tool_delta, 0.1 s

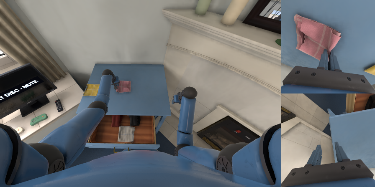R 276 700 388, 0 96 27, -100 0 0, 44. L -224 774 619, 9 95 31, -97 16 -20, 9. Base. Head 0 56. Camera 987, 0 83 56, 100 0 0

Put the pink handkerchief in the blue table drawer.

R500500500 L500516494496498486495 B500500500
